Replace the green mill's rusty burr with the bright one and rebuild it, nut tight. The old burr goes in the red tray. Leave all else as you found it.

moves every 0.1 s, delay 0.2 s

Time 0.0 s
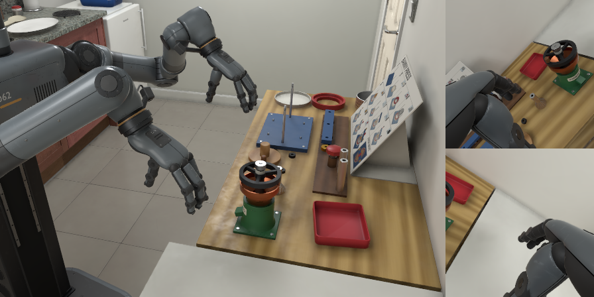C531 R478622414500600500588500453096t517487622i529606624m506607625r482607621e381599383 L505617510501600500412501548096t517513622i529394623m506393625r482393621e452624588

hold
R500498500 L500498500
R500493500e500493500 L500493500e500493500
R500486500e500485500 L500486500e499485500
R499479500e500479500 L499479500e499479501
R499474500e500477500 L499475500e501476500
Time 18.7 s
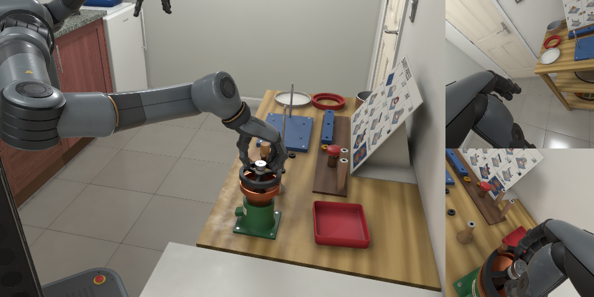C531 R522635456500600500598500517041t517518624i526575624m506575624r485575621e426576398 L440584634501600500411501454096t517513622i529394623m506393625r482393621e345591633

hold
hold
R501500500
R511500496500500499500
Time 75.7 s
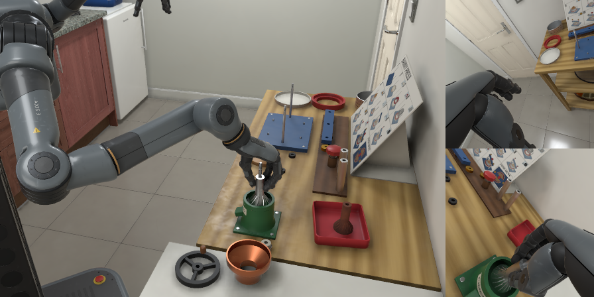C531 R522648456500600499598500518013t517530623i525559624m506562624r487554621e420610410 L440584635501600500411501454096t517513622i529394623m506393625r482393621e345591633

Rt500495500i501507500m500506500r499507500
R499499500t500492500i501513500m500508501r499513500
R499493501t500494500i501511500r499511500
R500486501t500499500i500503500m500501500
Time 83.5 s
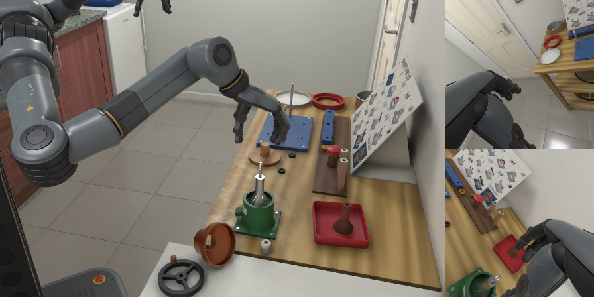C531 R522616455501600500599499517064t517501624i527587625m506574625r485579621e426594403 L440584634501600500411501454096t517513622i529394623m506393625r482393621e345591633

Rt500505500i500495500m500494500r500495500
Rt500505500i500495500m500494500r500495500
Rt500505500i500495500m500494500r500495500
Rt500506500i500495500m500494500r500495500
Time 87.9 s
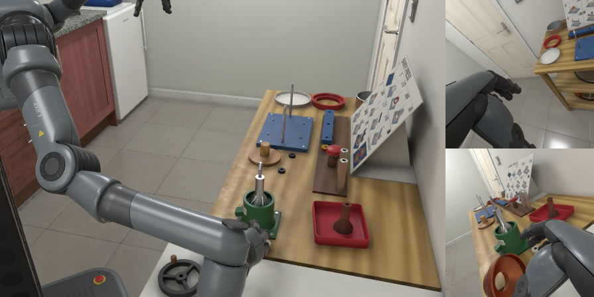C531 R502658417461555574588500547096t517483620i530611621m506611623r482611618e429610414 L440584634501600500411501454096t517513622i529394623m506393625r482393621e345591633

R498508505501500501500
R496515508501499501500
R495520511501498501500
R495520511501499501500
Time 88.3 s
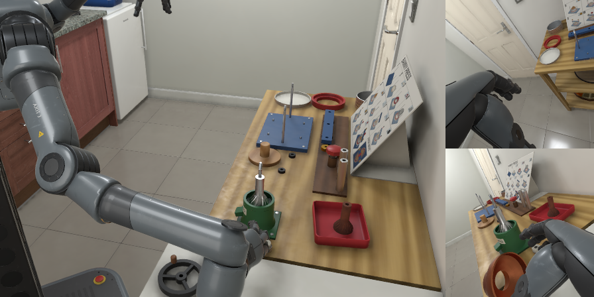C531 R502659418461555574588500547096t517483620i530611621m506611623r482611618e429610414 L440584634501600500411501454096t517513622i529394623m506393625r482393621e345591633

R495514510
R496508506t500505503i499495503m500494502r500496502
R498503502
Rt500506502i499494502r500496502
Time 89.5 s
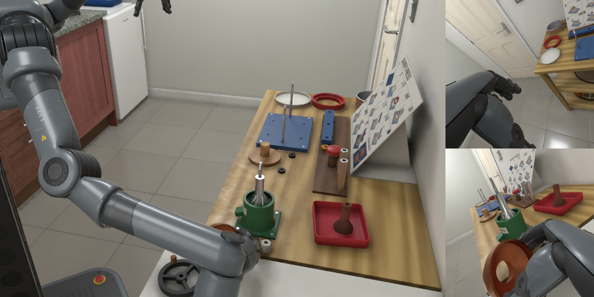C531 R499668423459553574588500548095t517488622i528599625m506599625r483600621e428614417 L440584634501600500411501454096t517513622i529394623m506393625r482393621e345591633

Rm500499500
Rt500509503i500495501m500499500
Rt500518504i499491502m500497500
Rt500523504i499488502m500494500
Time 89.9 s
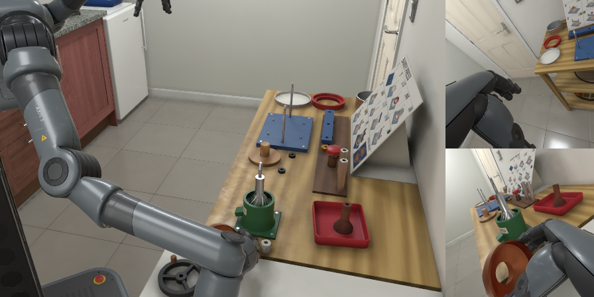C531 R499668423459553574588500548095t517486621i529601625m506595625r483594621e428614417 L440584634501600500411501454096t517513622i529394623m506393625r482393621e345591633

Rt500520503i499489501m500492500r500499500
Rt500513501i500492500m500494500r500497500
Rt500508501i500494499m500494500r501494500
Rt500487497i501508498
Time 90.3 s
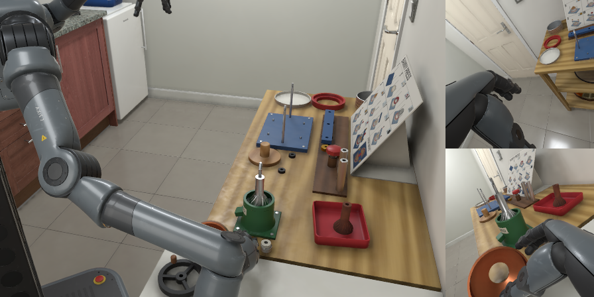C531 R499668423459553574587500548064t517509626i527588627m506590625r483593621e428614417 L440584634501600500411501454096t517513622i529394623m506393625r482393621e345591633

Ri501507498m500495500r500495500
Rt500486497i500503499m500495500r500495500
Rt500497498m500495500r500495500
Rt500502500i500496500m500495500r500495500
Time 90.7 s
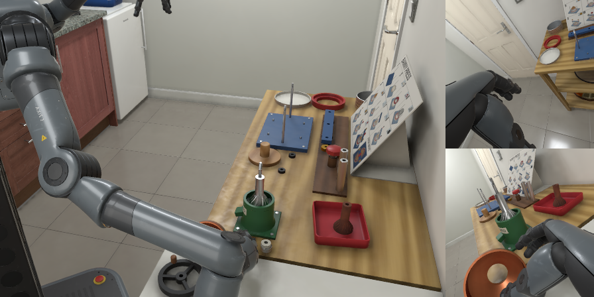C531 R499668423459553574587500548066t517504625i528590625m506584625r484587621e428614417 L440584634501600500411501454096t517513622i529394623m506393625r482393621e345591633

Rt500504500i500496500m500495500r500495500
Rt500505500i500496500m500495500r500495500
Ri500496500m500495500r500495500
Rt500504500i500496500m500495500r500495500
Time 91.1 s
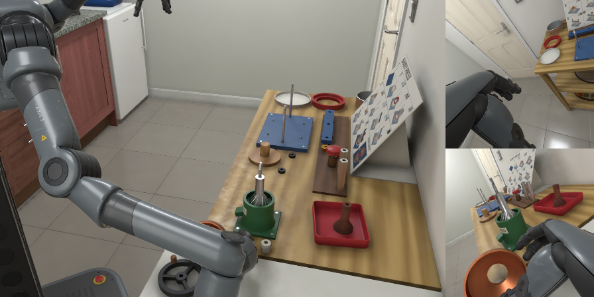C531 R499668423459553574588500548064t517502624i527587625m506577625r484581621e428614417 L440584634501600500411501454096t517513622i529394623m506393625r482393621e345591633

Rt500505500i500496500m500495500r500495500
Rt500505500i500496500m500495500r500495500
Rt500505500i500495500m500495500r500495500
Rt500505500i500495500m500495500r500495500
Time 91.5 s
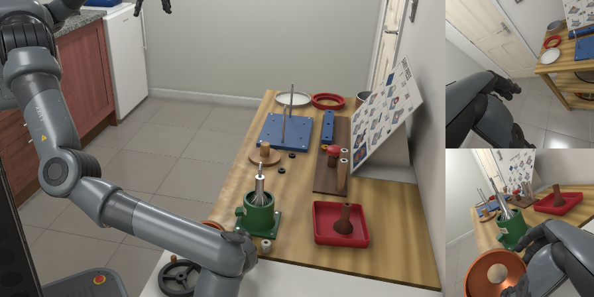C531 R499668423459553574588500548053t517507624i527582625m506571625r485574621e428614417 L440584634501600500411501454096t517513622i529394623m506393625r482393621e345591633

Rt500506500i499494500m500495500r500495500
Rt499506500i499494500m500495500r500495500
Rt499506500i499494500m500495500r500495500
Rt500506500i499494500m500495500r500495500
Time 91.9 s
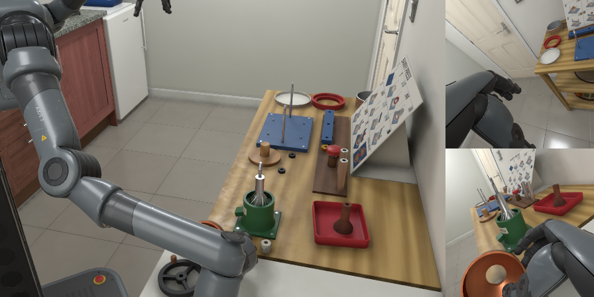C531 R499668423459553574588500548040t517514624i526576625m506565625r486568621e428614417 L440584634501600500411501454096t517513622i529394623m506393625r482393621e345591633

Rt500506500i499494500m500494500r500495500
Rt500506500i499494500m500494500r500495500
Rt500506500i499493500m500494500r500495500
Rt500506500i499493500m500495500r500495500
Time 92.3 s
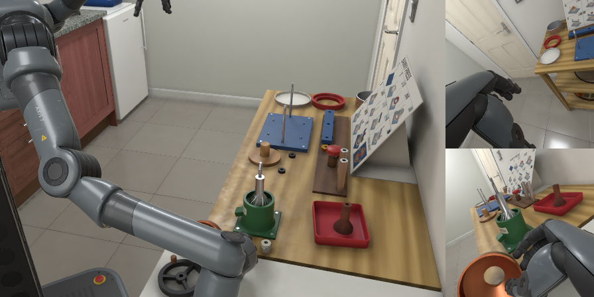C531 R499668423459553574588500548026t517521624i525568625m506558625r486562621e428614417 L440584634501600500411501454096t517513622i529394623m506393625r482393621e345591633

Rt500507500i499493500r500495500
Rt500507500i499493500r500495500
Rt500507499r500496500
Rt501508498i500494498m500497499r501494500
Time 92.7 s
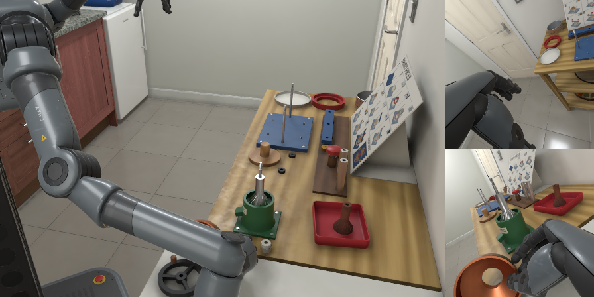C531 R499668423459553574588500548011t517528624i525560625m506552625r487556621e428614417 L440584634501600500411501454096t517513622i529394623m506393625r482393621e345591633

Rt502515495i499490495m500495497
Rt502519493i499488494m500493496
hold
Ri499491497m500492497r500499500
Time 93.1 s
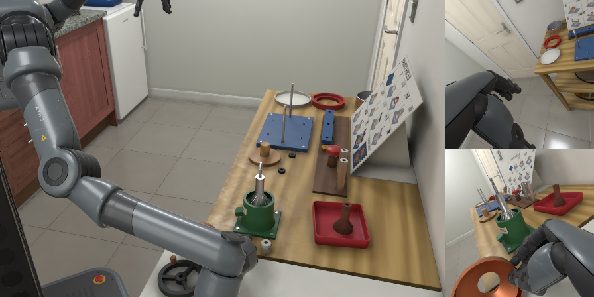C531 R499668423459553574588500548003t517534623i524555625m506551625r487549621e428614417 L440584634501600500411501454096t517513622i529394623m506393625r482393621e345591633

Rm500492496
Rm500491495
R501498500499500499500t501511497i500495498m500492496
R503495500495501498500t501509498i500496499
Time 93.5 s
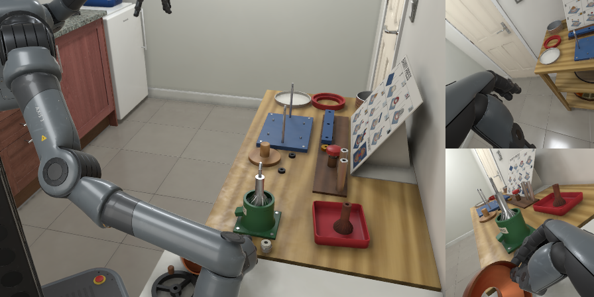C531 R499668423459553574588500548000t517537622i524551623m506550625r487548621e428614417 L440584634501600500411501454096t517513622i529394623m506393625r482393621e345591633

R505493499490503497500t501509497
R508491497487504495500t501510497
R510491497486504494500t501511496e482498490
R512493497485504494500t501513495i500495497
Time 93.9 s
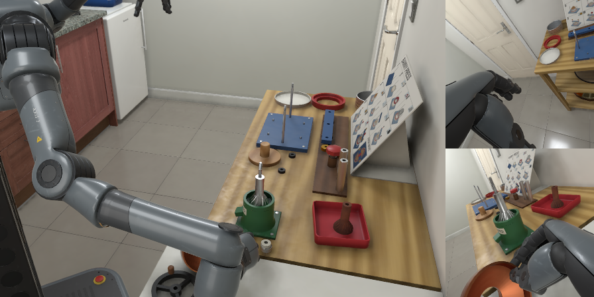C531 R500667423462560570588502547000t517536623i524551624m506549624r487547621e424615416 L440584634501600500411501454096t517513622i529394623m506393625r482393621e345591633

R512495497485505494500t501515494i500494497m500492496
R512495497485505494500t501516494i500493497
R511496497485505495500m500491495
R511496497485504494500t502516494m500490495
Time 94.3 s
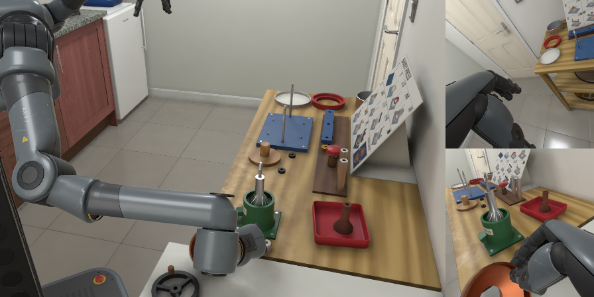C531 R506664420472577557591503540000t517537622i524551623m506549625r487547621e417614412 L440584634501600500411501454096t517513622i529394623m506393625r482393621e345591633

R512497497485504494500
R511498497485505494500
R511498498485505494500
R510499497485504494500
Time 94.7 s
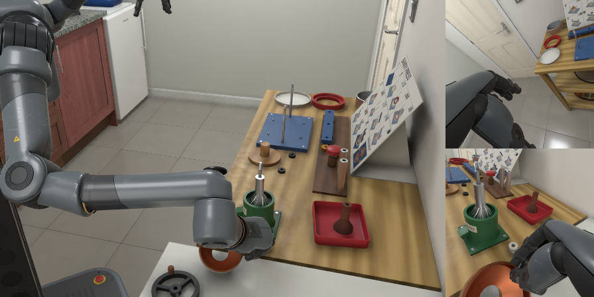C531 R511664418482590539594504534000t517537622i524551623m506549625r487547621e413614410 L440584634501600500411501454096t517513622i529394623m506393625r482393621e345591633

R510499498485504494500
R510500497485505494500
R510501498485505494500
R509502498485504494500
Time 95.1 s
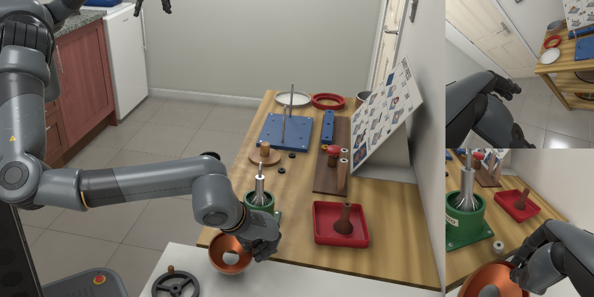C531 R516663416492598519596502527000t517536622i524551624m506548624r487547621e410613410 L440584634501600500411501454096t517513622i529394623m506393625r482393621e345591633

R508502498486504494500
R507503499487504495500
R505503499489503496500
R503501500493502497500
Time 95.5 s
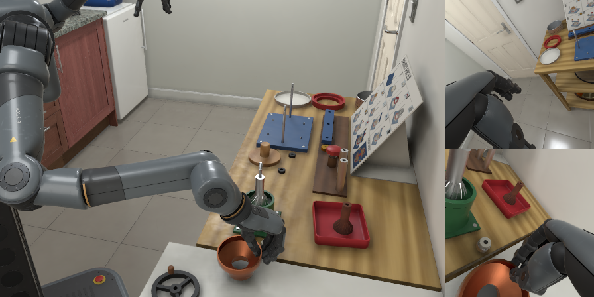C531 R521664414502600497598499520000t517537622i524551624m506548624r487547621e408615410 L440584634501600500411501454096t517513622i529394623m506393625r482393621e345591633

hold
Rt500516494m500491495
hold
hold
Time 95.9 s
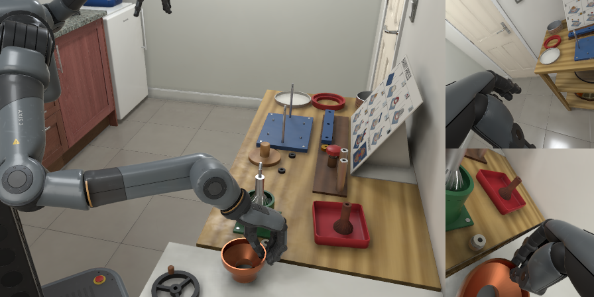C531 R522665413505599486598497517000t517537622i524552624m506548624r487547621e408617412 L440584634501600500411501454096t517513622i529394623m506393625r482393621e345591633

hold
hold
R499501499
hold
R500500500
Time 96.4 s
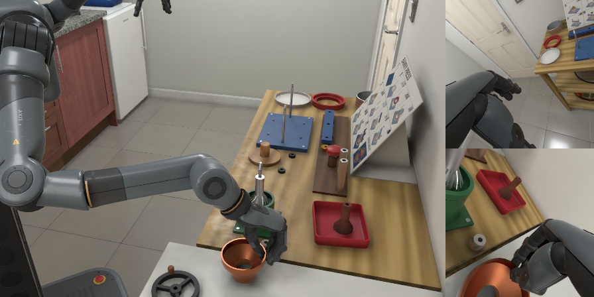C531 R522665413505599486598497517000t517537622i524552624m506548625r487547621e408617412 L440584634501600500411501454096t517513622i529394623m506393625r482393621e345591633

hold
hold
R500501500
R500502500t500514495i500494497
R499502500t500506498i500497499m500496498
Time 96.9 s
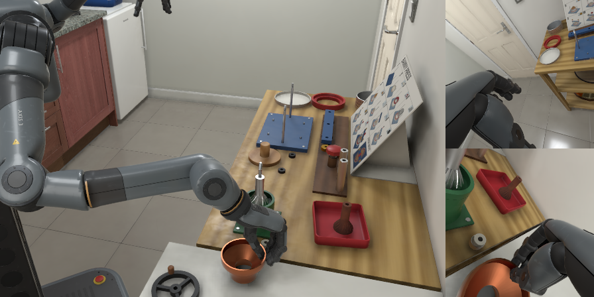C531 R522665413505599486598497517000t517537622i524552624m506548625r487547621e408617412 L440584634501600500411501454096t517513622i529394623m506393625r482393621e345591633

Rt500499500i500501500m500501500
Rt500499500r500501500
Rt500499500i500502500m500502500r500502500
Rt500498500i500502500m500502500r500503500
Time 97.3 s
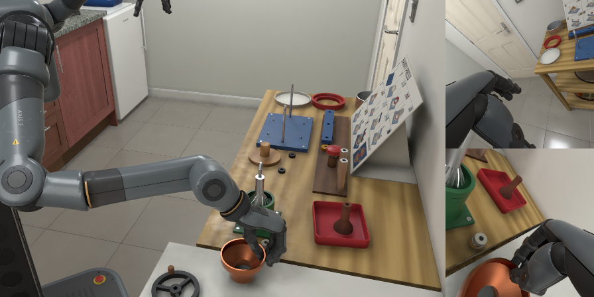C531 R522665413505599486598497517000t517535623i524553624m506549625r487547621e408617412 L440584634501600500411501454096t517513622i529394623m506393625r482393621e345591633

Rt500496500i500504500m500504500r500505500
Rt500490501i501511501m500514500r499511500
Rt500485501i501516501m500520501r498521500
Rt500482501i502519501m500521500r498523500
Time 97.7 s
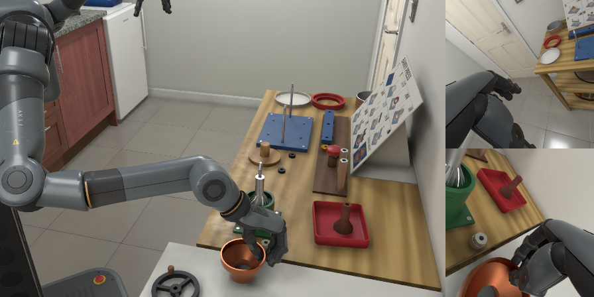C531 R522666413505599486598497517006t517532623i524556624m506553625r487552621e408617412 L440584634501600500411501454096t517513622i529394623m506393625r482393621e345591633

Rt500481500i502518500m500518499r498522500
Rt500481500i502518500m500519499r499515501
Rt500482500i502518500m500519500r498518500
Rt500482499i502518500m500519500r498518499
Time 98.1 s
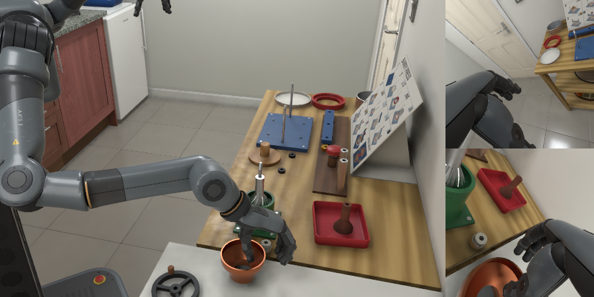C531 R522666413505599486598497517051t517511624i526579625m506578625r485579621e408617412 L440584634501600500411501454096t517513622i529394623m506393625r482393621e345591633

Rt500483497i502516499m500518500r498520499
Rt500483494i502516496m500517498r499516498
Rt500489495m500512497r499512498
Rt500496498m500506498
